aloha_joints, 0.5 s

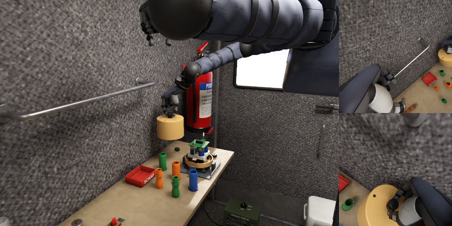R joints 80 19 -103 85 44 -59 76, 612 -22 997, -1 0 -100, 99 13 -1, 11, tips 15 29 124, 15 64 125, 6 45 62, -10 42 56, -22 41 51. L joints 90 72 -53 130 82 -98 54, 426 281 1314, 0 0 -100, -100 0 0, 29, tips 15 -17 125, 15 -77 126, 6 -44 74, -10 -40 66, -21 -39 60. Torso joints 846. Base. Camera -20 852 1305, 57 -78 -27, -81 -58 -2
[1.568, 1.249, -0.923, 2.265, 1.438, -1.713, 0.942, 0.30, 0.015, -0.017, 0.125, 0.015, -0.077, 0.126, 0.006, -0.044, 0.074, -0.010, -0.040, 0.066, -0.021, -0.039, 0.060, 1.390, 0.339, -1.790, 1.482, 0.769, -1.037, 1.327, 0.11, 0.015, 0.029, 0.124, 0.015, 0.064, 0.125, 0.006, 0.045, 0.062, -0.010, 0.042, 0.056, -0.022, 0.041, 0.051, 0.846, 0.000, 0.000, 0.000]

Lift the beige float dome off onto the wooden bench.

[1.565, 1.252, -0.924, 2.268, 1.437, -1.708, 0.943, 0.30, 0.015, -0.016, 0.125, 0.015, -0.077, 0.126, 0.006, -0.044, 0.074, -0.010, -0.040, 0.066, -0.021, -0.039, 0.060, 1.215, 0.231, -1.835, 1.194, 0.646, -0.847, 1.335, 0.00, 0.017, 0.048, 0.118, 0.018, 0.046, 0.119, 0.007, 0.045, 0.062, -0.011, 0.042, 0.057, -0.021, 0.041, 0.051, 0.847, 0.000, 0.000, 0.000]
